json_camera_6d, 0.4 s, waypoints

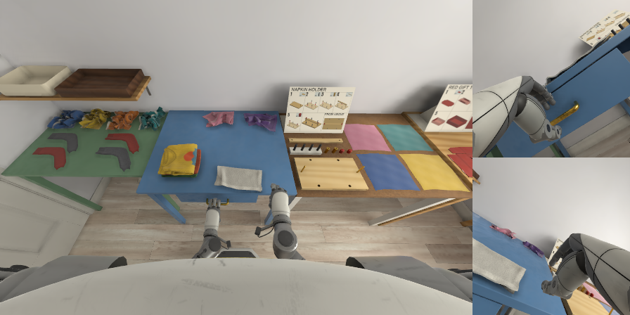R 162 159 719, 2 -8 100, 11 -99 -8, 21, tips 14 25 134, 16 77 135, 7 47 80, -11 43 71. L -101 272 862, 0 -12 99, -1 99 12, 44, tips 14 -20 134, 24 -81 136, 6 -79 135, -11 -80 131. Base. Head 0 54. Camera 1577, 0 -59 -81
{"right": {"position": [0.162, 0.159, 0.719], "rotation": [-0.994, -0.111, 0.016, 0.110, -0.991, -0.079], "gripper": 0.021, "thumb": [0.014, 0.025, 0.134], "index": [0.016, 0.077, 0.135], "middle": [0.007, 0.047, 0.080], "ring": [-0.011, 0.043, 0.071]}, "left": {"position": [-0.101, 0.272, 0.862], "rotation": [1.000, 0.006, -0.003, -0.006, 0.993, 0.119], "gripper": 0.044, "thumb": [0.014, -0.020, 0.134], "index": [0.024, -0.081, 0.136], "middle": [0.006, -0.079, 0.135], "ring": [-0.011, -0.080, 0.131]}, "base": [0.000, 0.000, 0.000], "head": [0.001, 0.943]}

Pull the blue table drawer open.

{"right": {"position": [0.162, 0.159, 0.719], "rotation": [-0.994, -0.111, 0.016, 0.109, -0.991, -0.079], "gripper": 0.021, "thumb": [0.015, 0.025, 0.134], "index": [0.017, 0.076, 0.135], "middle": [0.007, 0.047, 0.080], "ring": [-0.011, 0.044, 0.070]}, "left": {"position": [-0.101, 0.268, 0.890], "rotation": [1.000, 0.006, -0.002, -0.006, 0.994, 0.109], "gripper": 0.033, "thumb": [0.014, -0.024, 0.134], "index": [0.024, -0.072, 0.136], "middle": [0.006, -0.073, 0.135], "ring": [-0.011, -0.074, 0.131]}, "base": [0.000, 0.000, 0.000], "head": [0.000, 0.943]}
